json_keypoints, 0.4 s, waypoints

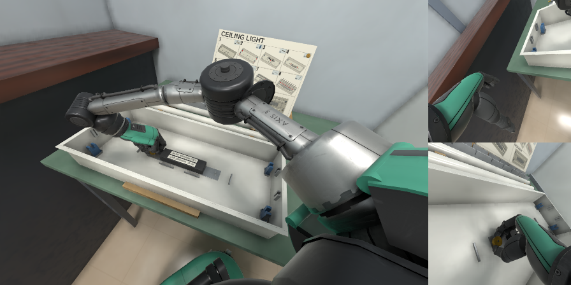R 536 -62 23, 0 -1 -100, -17 -99 1, 18, tips 14 31 124, 24 64 125, 6 64 125, -11 43 56, -22 42 51. L 461 285 141, 0 0 -100, -100 0 0, 96, tips 15 12 123, 21 -106 124, 4 -106 125, -13 -107 122, -28 -104 102. Base. Head -32 37. Camera 151 -45 428, 56 -42 -71, -52 -85 9
{"right": {"points": [535.4, -60.8, 142.8, 538.8, -43.7, 22.6, 532.4, -80.7, 23.0], "thumb": [14.2, 31.1, 123.7], "index": [24.3, 63.6, 125.4], "middle": [6.0, 63.6, 125.1], "ring": [-10.5, 43.1, 56.1], "little": [-22.1, 41.9, 50.7]}, "left": {"points": [460.6, 285.0, 261.3, 402.6, 285.0, 141.3, 518.6, 285.1, 141.2], "thumb": [15.0, 12.0, 123.1], "index": [21.1, -105.7, 124.2], "middle": [4.0, -106.2, 125.3], "ring": [-12.6, -106.9, 121.5], "little": [-28.1, -104.4, 102.2]}, "base": [0.0, 0.0, 0.000], "head": [-0.553, 0.647]}

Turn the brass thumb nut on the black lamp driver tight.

{"right": {"points": [536.4, -61.3, 144.0, 539.6, -40.4, 23.8, 532.0, -84.1, 24.2], "thumb": [13.5, 27.2, 123.9], "index": [24.4, 67.0, 125.6], "middle": [6.4, 67.3, 125.3], "ring": [-10.7, 43.4, 56.0], "little": [-21.4, 41.0, 51.4]}, "left": {"points": [460.8, 284.8, 261.2, 402.7, 284.9, 141.2, 518.7, 284.9, 141.1]}, "head": [-0.551, 0.648]}
